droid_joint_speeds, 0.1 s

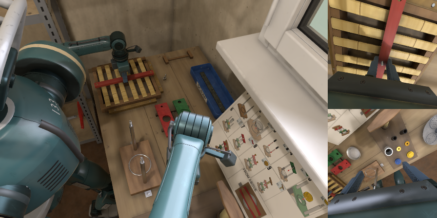R joints 118 17 -106 97 -64 80 -105, 416 -18 272, 0 0 -100, 0 -100 0, 110. L joints -52 42 53 117 61 -94 7, 171 533 47, 0 0 -100, 34 -94 0, 23. Torso joints 392. Base. Camera 364 -245 845, 0 60 -80, 100 2 1

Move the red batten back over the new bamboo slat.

[0.00, -0.01, 0.00, -0.01, 0.00, 0.00, 0.00, 0.00, 0.00, 0.00, -0.02, -0.02, -0.01, 0.02, -0.01, 1.00, 0.000, 0.000, 0.000, 0.00]
